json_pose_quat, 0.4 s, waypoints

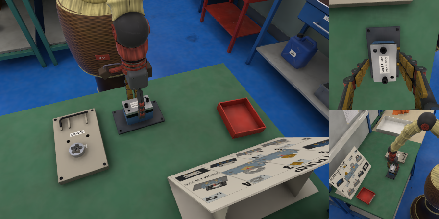R 524 149 76, 0 0 -100, -96 -27 0, 74. Base. Camera 953 166 619, -59 11 -80, 11 99 5
{"arm": {"position": [0.524, 0.149, 0.076], "rotation": [0.001, 0.796, -0.605, -0.001], "gripper": 0.074}, "base": [0.000, 0.000, 0.000]}

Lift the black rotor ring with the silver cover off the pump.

{"arm": {"position": [0.522, 0.150, 0.072], "rotation": [-0.001, 0.795, -0.606, 0.000], "gripper": 0.028}, "base": [0.000, 0.000, -0.001]}
